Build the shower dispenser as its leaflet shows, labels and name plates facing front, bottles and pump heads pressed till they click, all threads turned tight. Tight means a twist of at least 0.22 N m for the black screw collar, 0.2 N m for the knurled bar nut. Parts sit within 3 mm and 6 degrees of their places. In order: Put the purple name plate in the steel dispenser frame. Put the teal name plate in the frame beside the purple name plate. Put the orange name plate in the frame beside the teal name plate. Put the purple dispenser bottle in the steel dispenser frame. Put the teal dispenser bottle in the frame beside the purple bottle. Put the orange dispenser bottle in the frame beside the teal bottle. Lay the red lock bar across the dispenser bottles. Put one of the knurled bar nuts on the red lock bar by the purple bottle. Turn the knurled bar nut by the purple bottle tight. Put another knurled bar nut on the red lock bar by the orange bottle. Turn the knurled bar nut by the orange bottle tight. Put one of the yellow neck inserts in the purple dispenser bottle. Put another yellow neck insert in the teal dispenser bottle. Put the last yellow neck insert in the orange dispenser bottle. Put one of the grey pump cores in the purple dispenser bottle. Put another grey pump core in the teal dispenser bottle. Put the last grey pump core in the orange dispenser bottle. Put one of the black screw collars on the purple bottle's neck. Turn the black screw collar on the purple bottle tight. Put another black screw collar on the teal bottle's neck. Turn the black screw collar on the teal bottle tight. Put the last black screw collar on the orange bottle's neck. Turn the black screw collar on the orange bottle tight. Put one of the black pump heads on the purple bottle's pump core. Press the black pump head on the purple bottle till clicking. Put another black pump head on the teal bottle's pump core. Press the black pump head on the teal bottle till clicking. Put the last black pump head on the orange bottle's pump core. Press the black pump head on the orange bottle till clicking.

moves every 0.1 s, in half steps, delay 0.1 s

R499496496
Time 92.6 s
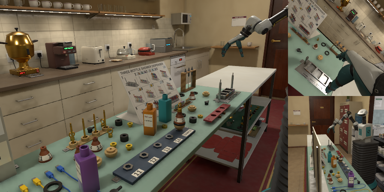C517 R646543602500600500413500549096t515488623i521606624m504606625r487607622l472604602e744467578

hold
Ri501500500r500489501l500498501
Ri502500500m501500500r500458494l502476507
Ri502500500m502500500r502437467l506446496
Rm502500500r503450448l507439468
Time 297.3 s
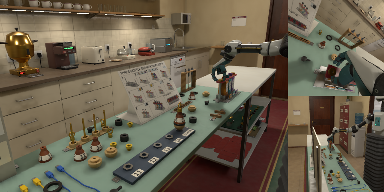C517 R618578583509599489439514578043t512515624i524573625m507573625r490541566l479539560e674521502

R458496513t507501501
R471496531t504505500
R487496545t502509500
R511494541t498511499
R536494522t494509499
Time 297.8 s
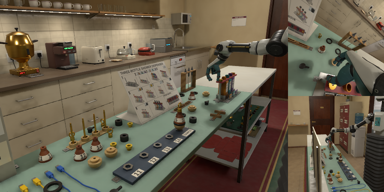C517 R614578591509599489439514578037t519521625i524573625m507573625r490541566l479539560e658517504

R546494497t495503499
R543494475t496499500
R524494460
R502498453t499494501
R481498458t501493501
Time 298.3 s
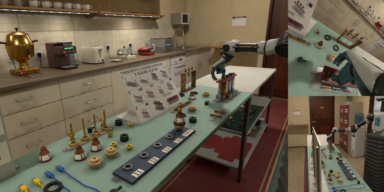C517 R622578586509599490439514578034t510524624i524573625m507573625r490541566l479539560e674520503

R465496473t505494501
R458496493t507498501
R460496513t507502500
R469496531t506506500
R485494545t502509499
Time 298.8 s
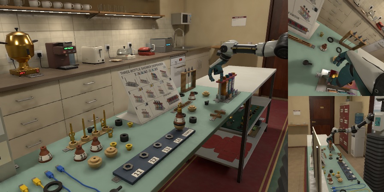C517 R614579585508599489439514578046t519512625i524573625m507573625r490541566l479539560e664521503

R509494541t498511499
R534494523t495508499
R546496497t496502500
R543494475t497499500
R524494460t497497500
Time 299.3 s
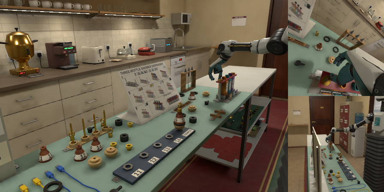C517 R620578590509599489439514578031t515527623i524573625m507573625r490541566l479539560e667518505

R502496453t499493501
R489498459t501493501
R488496474t505493501
Rt506497501
Rt505499500
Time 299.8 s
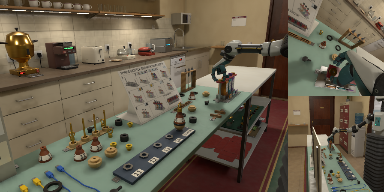C517 R620578583509599489439514578041t514517624i524573625m507573625r490541566l479539560e676521503

Rt503501500
Rt502503500
hold
Rt500504500
R500496498t499504500
Rt499505500
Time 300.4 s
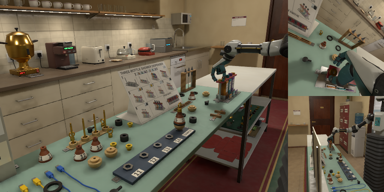C517 R620578584508599489439514578041t517517625i524573625m507573625r490541566l479539560e675521503

R500496500t498505500
Rt498506499
hold
R500496498500498500500t498507499
R500484498502486502500t497507499
R502472498503470504500t497508499
R509470490505462505500
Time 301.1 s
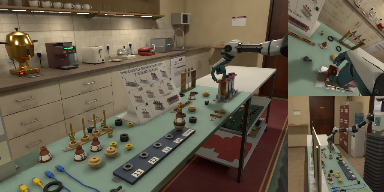C517 R620575584508599491429512570036t514522624i524573625m507573625r490541566l479539560e677519504

R517478481503460508500t498507499
R515488481503460508500t500499500
R509492490503458506500t501496500
R503494495503458506500
R499496496503460506500t501497500
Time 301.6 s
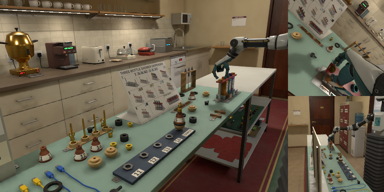C517 R623574582505600496409506541036t514521624i524573625m507573625r490541566l479539560e684514506

R502502498503460508500
R502508498503460506500
R502512498503460506500
R499512496503462506500
R499506494503474504500
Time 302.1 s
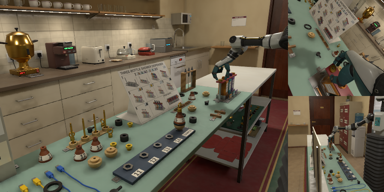C517 R623577582501600499401501512037t515520624i524573625m507573625r490541566l479539560e674512509

hold
R501496494
R501494494500500500500
hold
hold
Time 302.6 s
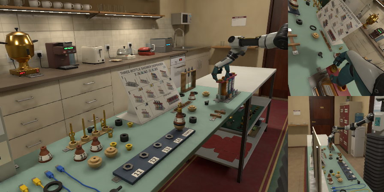C517 R622577582500600500400500507037t515520624i524573625m507573625r490541566l479539560e671511509

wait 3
R501496492
hold
R501494492
hold
hold
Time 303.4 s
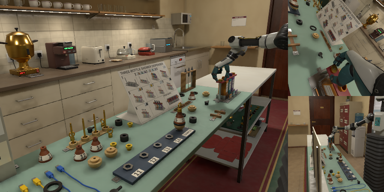C517 R622577581500600500400500507037t515520624i524573625m507573625r490541566l479539560e672512509

hold
Rt500504500i500496500m500495500
hold
Rt500504500i500496500m500495500
Rt500503500i500496500m500495500
Rt500503500i500496500m500495500
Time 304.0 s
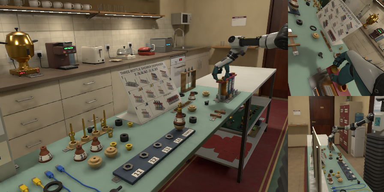C517 R622577582500600500400500507027t515525624i524568625m507567625r490541566l479539560e672512509

Rt500503500i500496500m500495500
Rt500503500i500496500m500495500
Rt500503500i500496500m500500499
Ri500499500m500497499
Rt501516495i499493497m499491496r500500498l500500498
Rt502523492i498489496m499487495r500500497
Rl501500497
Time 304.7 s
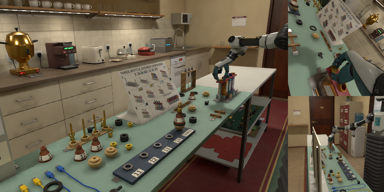C517 R622577582500600500400500507019t515529624i524564625m506563625r490541565l479539559e672512509

Rt503522493i498489497m499487495r500500497
Rr500500497l501501497
R503496495500508500500t503525491i498487496m500485494
R503496495500522500500t504529489i498485495m500484493r500500497l500500498
R503496495500536500500t504531487i498484494m500483492l500500498
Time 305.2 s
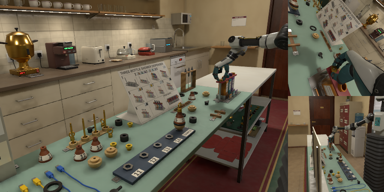C517 R622577582500600500400500510018t514529624i524563625m506562625r490540560l479540555e675512508

R503496493500542500500m499483492r500501497l500500498
R503496493500544500500t505531487l500501498
R501496494500542500500
R501496494500542500500t507530487m498481491r499501499l500501499
R501496494500542500500
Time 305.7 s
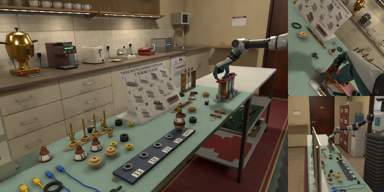C517 R622577581500600500410500543017t512530624i525562625m507563626r490541557l479540552e688514505

R501496494500544500500
R501494496500544500500t509529488r500501499l500501499
R501494496500544500500
R499496496502544500500
R499496496502542500500
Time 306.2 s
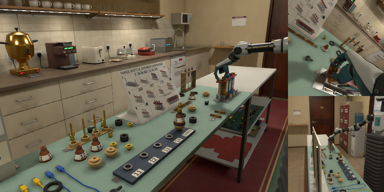C517 R622577581499600500431500573016t512531623i525562625m506563626r490543556l478542551e691518502

R501494496500542500500
R501494496500542498500t510529488
R499496496500544498500
R499496496500544500500
R501496496500544500500
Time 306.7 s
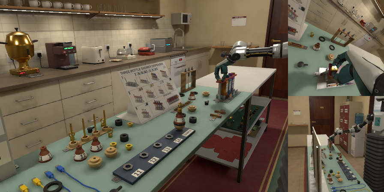C517 R622577581500600500462500592016t512531623i525561625m506563626r490543556l478542551e687524498

R501496496500542500500t511529487
R501496496500544498500
R501494496500544500500
R499494496500544500500t513529488i495485494
R501494496498544500500
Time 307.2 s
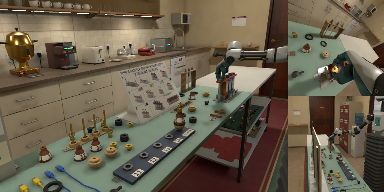C517 R622577581500600501496499600015t511532623i526561625m506563626r490543556l478542551e678529495

R501496496498544498500
R501496496500536498500m500479490
R503496495500522500500
Rt515529487m499478489
hold
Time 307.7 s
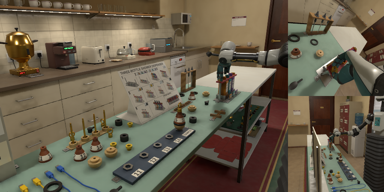C517 R622577581500600500524500597017t513531624i524563625m510564626r490543556l478542551e670531494

hold
hold
R495496495500516500500
R495496495500532500500
R495496495500542500500
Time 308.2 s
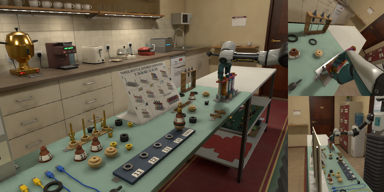C517 R622577581500600500533500594017t513531624i524563625m511563626r490543556l478542551e666531494

R495496495500544500500t515531486
R497496494500544500500
R497496494498540500500t519531486m493478488
R497496494498528500500
hold
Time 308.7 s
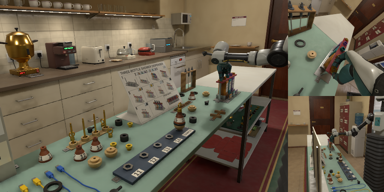C517 R622577581501600500560500580015t510531623i524563625m505560624r490543556l478542551e654529494

Ri496481493m503491496
R496496499t519530486i496480492m504493497
hold
hold
hold
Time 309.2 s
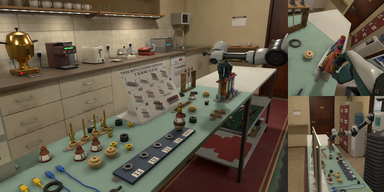C517 R623577580501600499563500578012t515532623i523565625m506555623r490543556l478542551e653528494

R488496504502516502500
R488496504503532504500
R487494504500540502500
R487494506500542502500i497478491m500498499
R489496508500540502500m500502502
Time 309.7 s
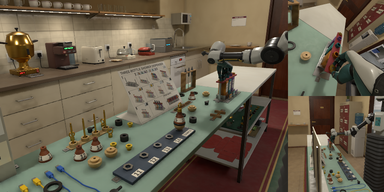C517 R623577580501600499577500563008t513534623i523565625m506550620r490543556l478542551e643523495

R489496508502538502500
R489496508502526502500t507527488i498483494m500496498
R489496508503514504500
R491496508503504504500
Rt510524490i496481494m500492498
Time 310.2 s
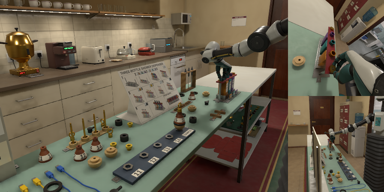C517 R623577580501600499590499544001t507542619i525564625m505551620r490543556l478542551e633513498

hold
hold
Ri497480493m499490496
Rt510517493i497481493m499491495
Rt509505499i499490496m500500498r500499502l501499502
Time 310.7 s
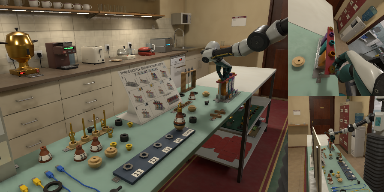C517 R623577580501600499590499543000t506544619i524562626m505553623r490543556l478542551e633512498

Rt507486504i500505499m501514501r500499503l501499503
Rt505475506i500513500m501517502r500499506l500499505
Rt506472505i500514500m501520502r500499505l500499504
Rt509471504m501512501
R497502496t508484501i500503500m500505500r500500502l500500502
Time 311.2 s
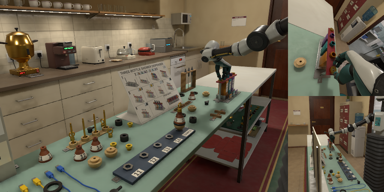C517 R621577581500600500590500544037t511522624i524575625m506573625r490541562l478540556e633512498

Rt504498500r500500502l500500502
R503486493t501504500i500499500r500500502
R503468493500496500500t499505500r500500502
R494452491500488500500l501500501
R474452480500476500500r500499501
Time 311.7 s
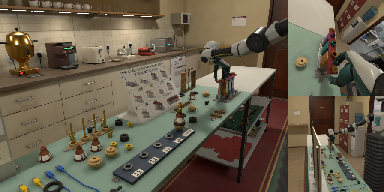C517 R621574581500600500589500546043t516517624i524576625m506576625r490541565l478540558e637516497

R454466467500466500500l500499501
R438488457500460500500l500499501
R436502458500462500500
R441506463500466500500
R455504471500476502500
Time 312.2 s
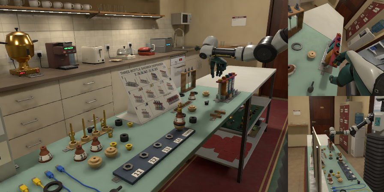C517 R608570573500600500572500569043t515518624i524576625m506576625r490540566l478539560e639526490

R475502482500488502500
hold
R502496498500498500500
hold
R502496498500500500500
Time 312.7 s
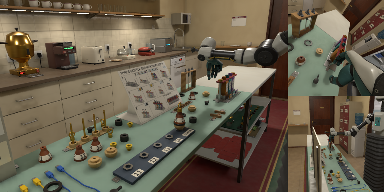C517 R604571570500600500566500575043t515518624i524576625m506576625r490540566l478539560e639527489

hold
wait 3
R502496498
R502496500
hold
hold
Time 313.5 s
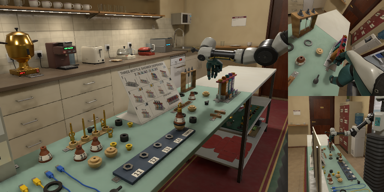C517 R604571571500600500566500575043t515518624i524576625m506576625r490540566l478539560e639527489

hold
B500500501
B500500506
B501499515
B502499524
B503498533
B503498542
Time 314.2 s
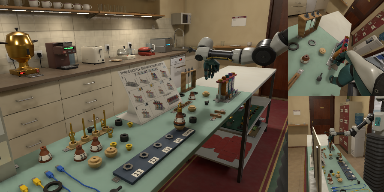C517 R595571569500600500562500578043t515518624i524576625m506576625r490540566l478539560e632527488

B503497552
B504497559
B505496565
B505496571
B505496576
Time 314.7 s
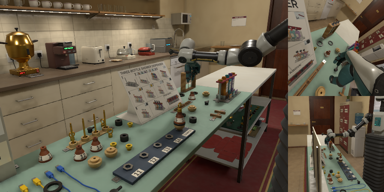C517 R555571553500600500543500590043t515518624i524576625m506576625r490540566l478539560e611527484

B506496581
B506496584
B506496584
B506496585
B506495584
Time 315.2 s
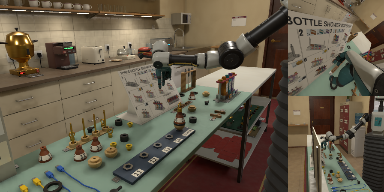C517 R514571523500600500517500599043t515518624i524576625m506576625r490540566l478539560e584527469

B506495583
B506496581
B506497576
B505496572
R504496497 B504496566
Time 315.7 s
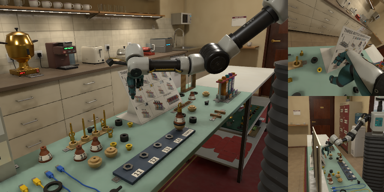C517 R480571479500600500488500599043t515518624i524576625m506576625r490540566l478539560e563527449

B504497559
B504498551
B503498542
B502498534
B502498526
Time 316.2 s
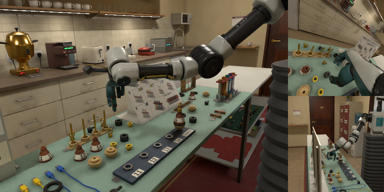C517 R466571447500600500469500595043t515518624i524576625m506576625r490540566l478539560e554527434

B501499515
hold
hold
R504498501 B500500500
R505514503500494500500
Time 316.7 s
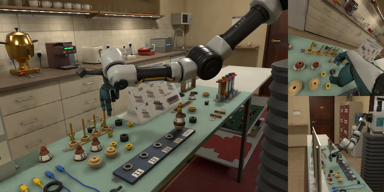C517 R464571440500600500465500594043t515518624i524576625m506576625r490540566l478539560e553527432

R507534507500488500500
R510556511500480500500
R512570512500472500500
R512582512500468500500
R510582511500466502500
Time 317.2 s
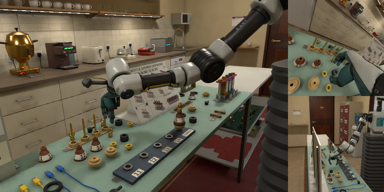C517 R465586442501600500449500586043t515518624i524576625m506576625r490540566l478539560e558533436

R507576507500470502500
R505564503500476502500
R502548500500484502500
R504536499
R504516499498496500500
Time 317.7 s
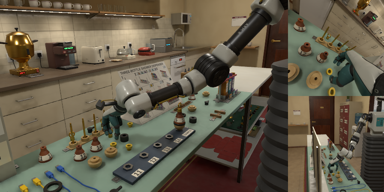C517 R466601443500600501434500575043t515518624i524576625m506576625r490540566l478539560e561535436

R504504499
hold
hold
R502494500
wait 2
R502494500
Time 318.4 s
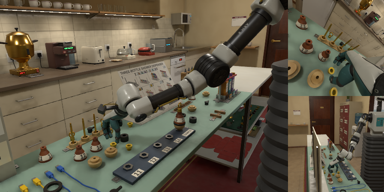C517 R466603443500600500433500575043t515518624i524576625m506576625r490540566l478539560e561535437

hold
hold
R502496500
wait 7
R504496499
hold
hold
hold
hold
hold
R504510501
R504526501
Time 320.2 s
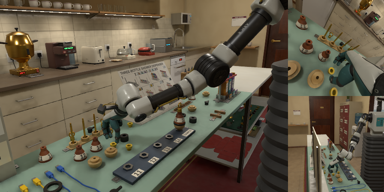C517 R466604443500600500433500575043t515518624i524576625m506576625r490540566l478539560e561535436

R504532501
R502522500
R502510500
hold
R504496499
